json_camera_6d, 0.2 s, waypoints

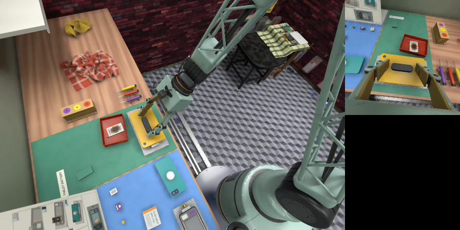R -115 35 741, -61 58 54, -43 -82 38, 100. Camera 750, 8 -45 -89
{"arm": {"position": [-0.115, 0.035, 0.741], "rotation": [-0.663, 0.005, -0.748, -0.434, -0.817, 0.380], "gripper": 0.100}}

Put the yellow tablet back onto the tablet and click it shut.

{"arm": {"position": [-0.114, 0.028, 0.728], "rotation": [-0.665, 0.008, -0.747, -0.435, -0.817, 0.379], "gripper": 0.100}}
